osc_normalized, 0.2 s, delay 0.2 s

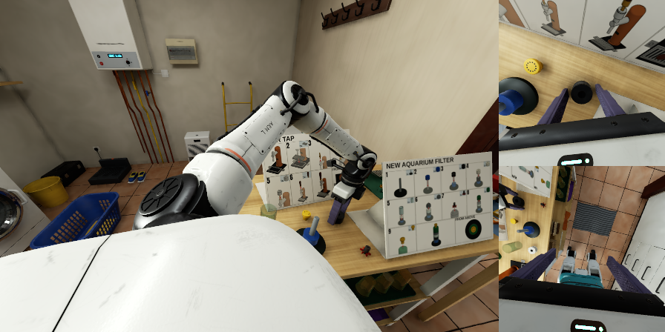R 370 41 373, 0 0 -100, 0 -100 0, 128. L 520 434 18, 0 0 -100, 90 43 0, 67. Base. Head 77 32. Camera 91 87 523, 20 82 -53, 97 -23 0

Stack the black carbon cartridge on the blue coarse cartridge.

[0.000, 0.000, 0.000, 0.000, 0.000, 0.000, -1.00, 0.000, 0.000, 0.000, 0.000, 0.000, 0.000, 0.34, 0.000, 0.000, 0.000, 0.000, 0.000]
